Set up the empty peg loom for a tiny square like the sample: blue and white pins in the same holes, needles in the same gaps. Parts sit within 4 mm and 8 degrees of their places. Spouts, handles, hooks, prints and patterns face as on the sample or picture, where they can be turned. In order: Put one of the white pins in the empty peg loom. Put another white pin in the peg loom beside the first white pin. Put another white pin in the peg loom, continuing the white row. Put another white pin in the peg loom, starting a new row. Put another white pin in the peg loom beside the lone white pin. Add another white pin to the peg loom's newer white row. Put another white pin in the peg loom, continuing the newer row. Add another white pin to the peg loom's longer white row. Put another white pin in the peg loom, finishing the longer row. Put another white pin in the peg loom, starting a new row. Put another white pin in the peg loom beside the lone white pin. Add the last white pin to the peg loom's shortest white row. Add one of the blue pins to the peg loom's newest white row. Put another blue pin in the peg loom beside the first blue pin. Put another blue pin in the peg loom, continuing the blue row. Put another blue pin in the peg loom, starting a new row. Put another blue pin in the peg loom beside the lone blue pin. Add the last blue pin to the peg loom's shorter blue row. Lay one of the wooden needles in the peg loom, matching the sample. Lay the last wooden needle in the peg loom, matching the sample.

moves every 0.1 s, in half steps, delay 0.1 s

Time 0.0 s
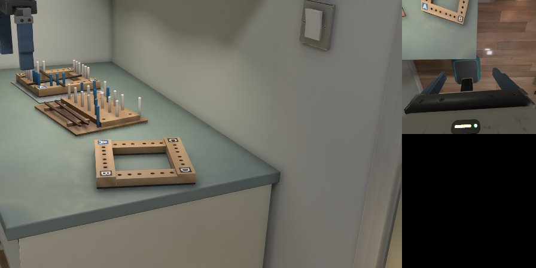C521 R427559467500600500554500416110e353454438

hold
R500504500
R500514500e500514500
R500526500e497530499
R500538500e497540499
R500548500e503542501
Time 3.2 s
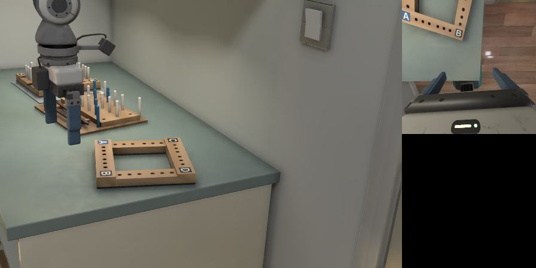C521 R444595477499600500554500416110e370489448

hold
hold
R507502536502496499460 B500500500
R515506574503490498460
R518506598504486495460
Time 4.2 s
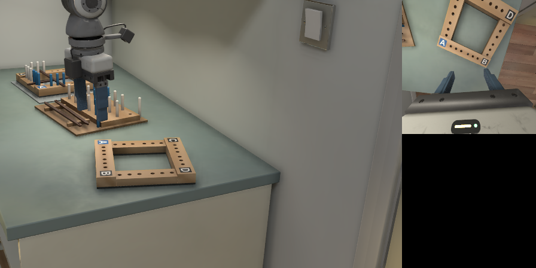C521 R451596510504600505566501425064e383492461

R521506613506484494463
R522506612507484493500
R522506612508484495500
R520506611507484496500
R520506611507484496500
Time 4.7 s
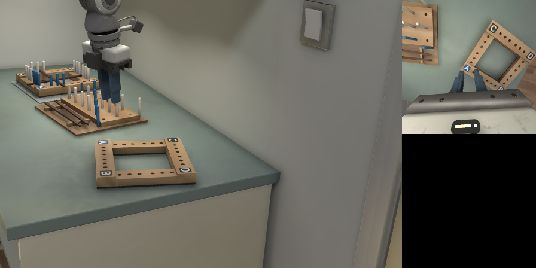C521 R457598541507599511576502436018e393499477

R521506613507484493500
R522506612507486493500
R521506610507486496500
R521506610507484496500
R521508610506484494500
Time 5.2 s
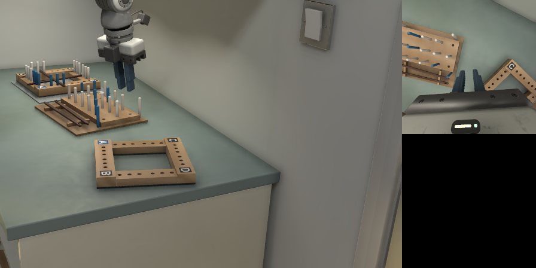C521 R462600574509598518586501449018e402513498

R518514605506486494500
R518520593507486496500
R513528561505490497500
R507532529
R502520511
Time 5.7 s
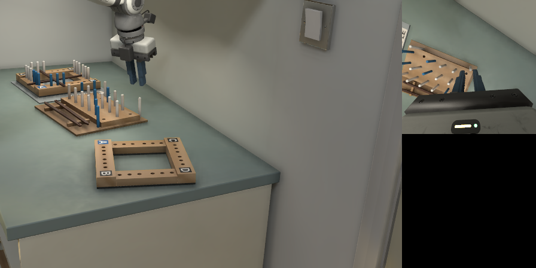C521 R466606597510597523591500459018e407528511

hold
hold
hold
hold
R501516490
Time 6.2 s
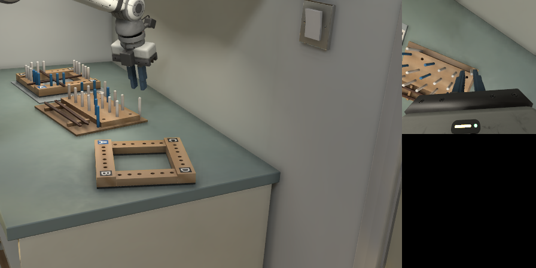C521 R466607598511597523591500459018e407529511

R500530481
R499538484
R498538494
R500532500
R500520500
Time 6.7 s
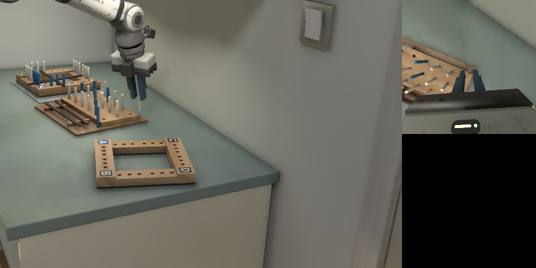C521 R466615595511597523591500459018e408529511

R500508500
hold
R500500500
R500500500500500500482
hold
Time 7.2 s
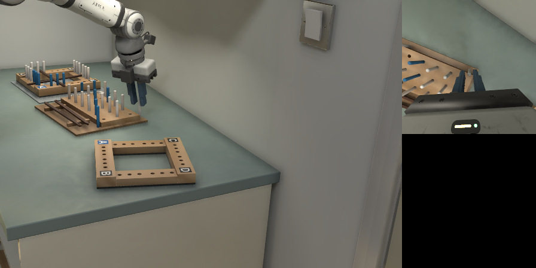C521 R466618596511597523591500459018e409530511

hold
hold
R499496498
R499478498
R499456498
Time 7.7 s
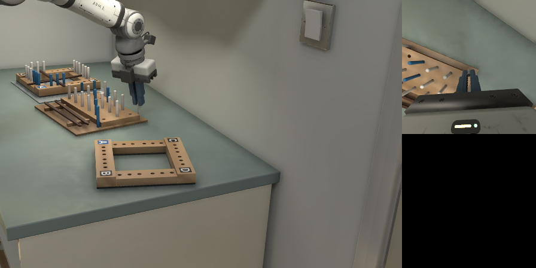C521 R466617595511597523591500459006e408530511

R503430493
R508418483
R519428459500498500500
R530450433
R538474416500498500500
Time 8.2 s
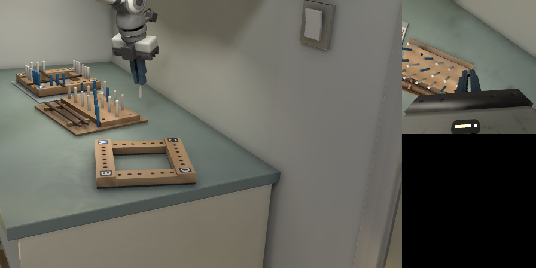C521 R469599589511597524591500460006e407521503

R543490408500496500500
R543500405
R544500402500498500500
R544500402
R544500402498496501500
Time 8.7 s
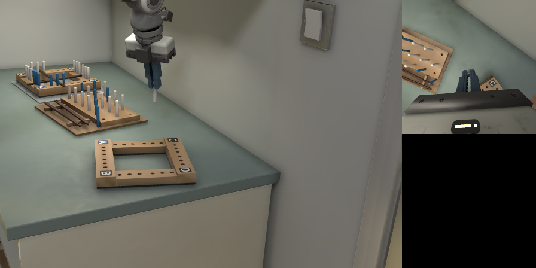C521 R481597564510596525592500462006e410513489

R543500405
R541504409
R534522423499498498500
R526540445
R515552471
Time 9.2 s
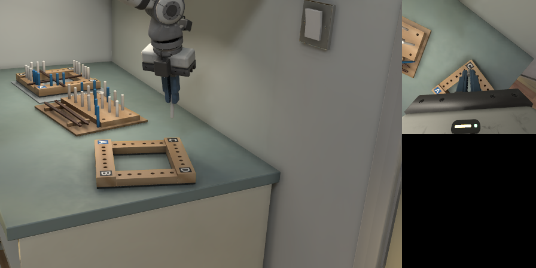C521 R491599542509596525593500464006e413510480

R505552490
R501534497
R499516498
R500504500
hold
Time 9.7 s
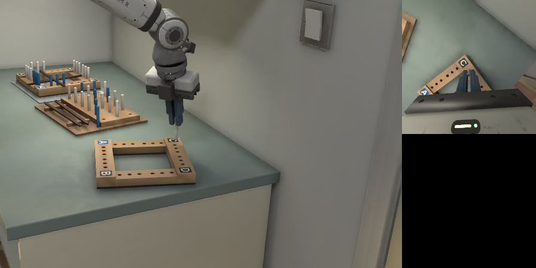C521 R493610538510597524593500464006e417513480

hold
hold
R498500497
R496504493
R497510495
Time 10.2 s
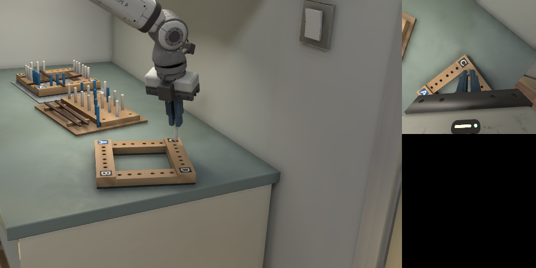C521 R493610538510597524593500464006e417513480

R499516498
R498518501
R498516501
R500510500
hold
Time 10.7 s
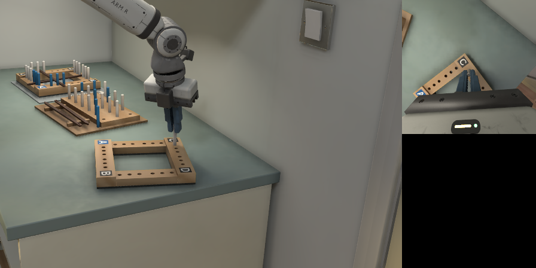C521 R493614537510597524593499464006e418514480

hold
hold
R500510500
R500518500
R500524500
R498526501
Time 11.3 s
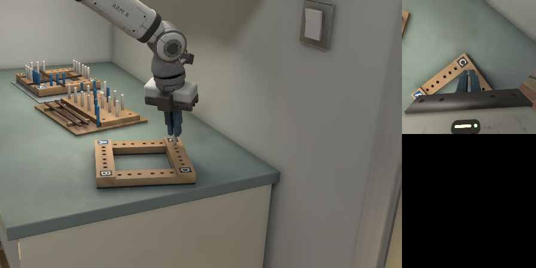C521 R493616537510597524593500464006e418514481

R498522501
R500516500
hold
hold
R500508500
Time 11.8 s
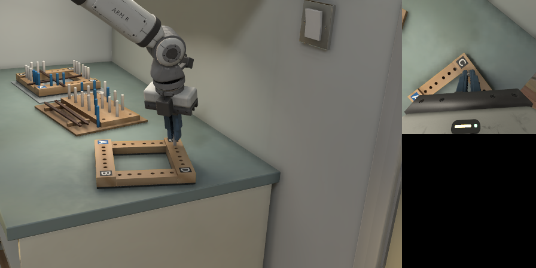C521 R493618537510596525593500464006e419515481

R500502500498498501512
hold
hold
hold
R500492500
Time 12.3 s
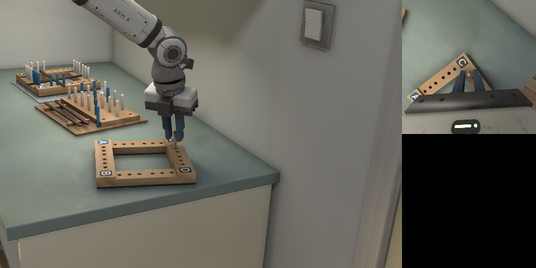C521 R493619537509597524594500465018e419515481

R500470500
R497448502
R485446517
R469460537
R453478559
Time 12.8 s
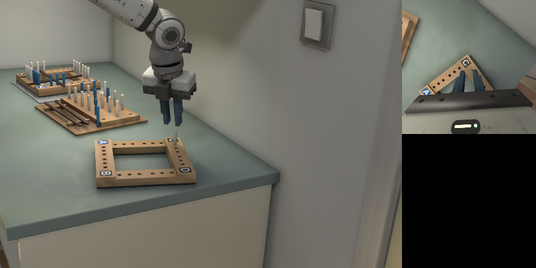C521 R490608541509597524594500465018e414511481

R441490574
R433496581
R433500581
R433500581
R433500581
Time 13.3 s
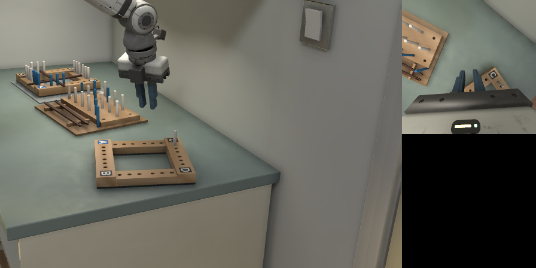C521 R472607562509597524594500465018e406511490

R433500581
R435500580
R439504575
R446508564
R463512546
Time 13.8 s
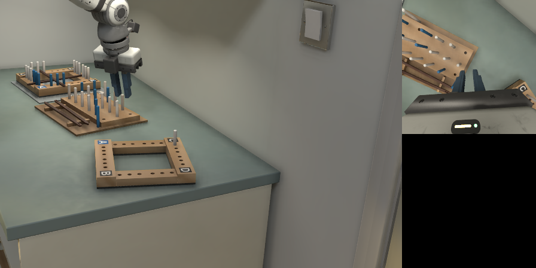C521 R456608581509597524594499465018e401513498

R479516526
R492512510
hold
hold
hold
hold
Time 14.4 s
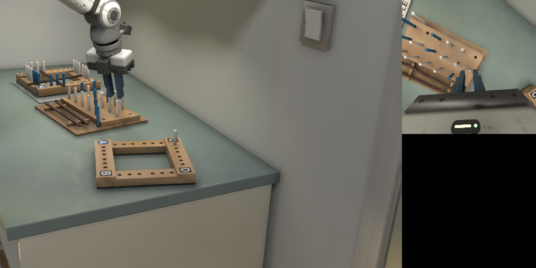C521 R452610586509597524594500465018e399515502

R500520500
R500538500
R500538500
R499522498
R499510498
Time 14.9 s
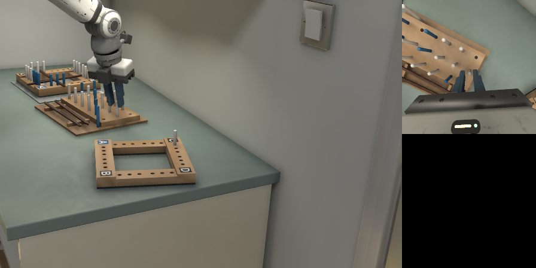C521 R452617586509597524594500465018e400517504

hold
hold
R500498500500500500482
hold
hold
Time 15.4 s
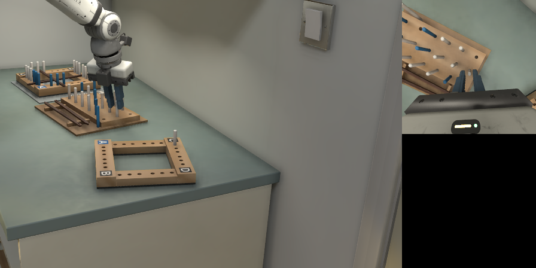C521 R452617586509597524594500465008e400517504

hold
R500496500
R500476500
R501452497
R503428491
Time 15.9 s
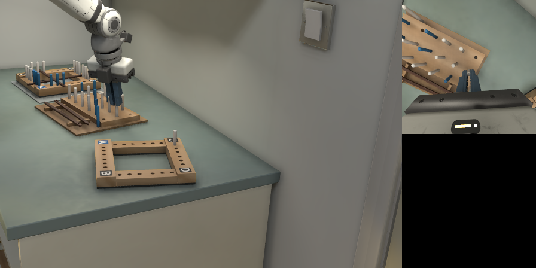C521 R452612586509597524594500465006e400516503

R514416481
R534428457
R551456431
R561480418
R566494414
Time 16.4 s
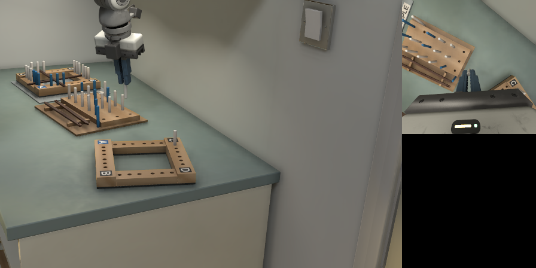C521 R461597575509597524594500465006e399510494

R567500412
R568500411
R567500409
R567500412
R567500412
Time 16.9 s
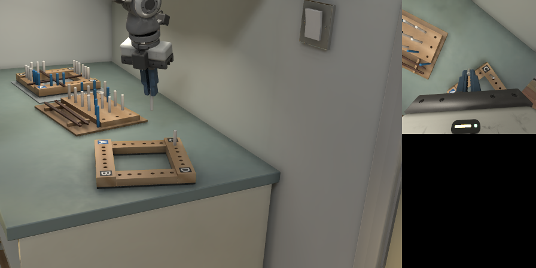C521 R481597548509597524594500465006e407507481

R564506415
R553524430
R537544450
R519558474
R506558491
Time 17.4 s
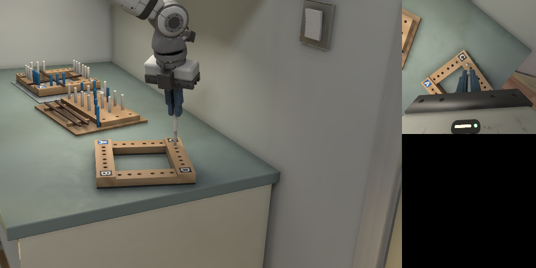C521 R494604532509597524594500465006e414509476

R500540500
R501516502
hold
R500500500
hold
hold
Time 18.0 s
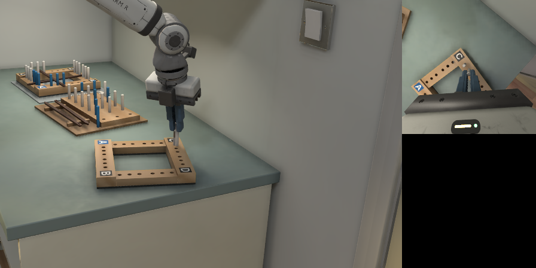C521 R494611532509597524594500465006e417512477

R498504501
R497510499
R497516499
R500516500
R500510500
hold
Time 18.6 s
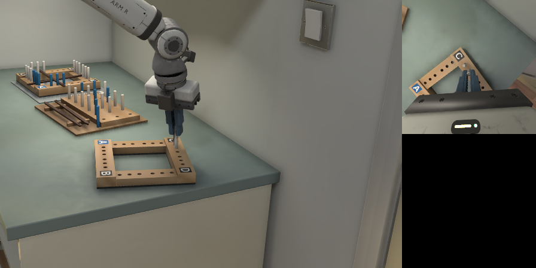C521 R494614532509597524594500465006e418513478

hold
R500510500
R500518500
R500526500
R498526501
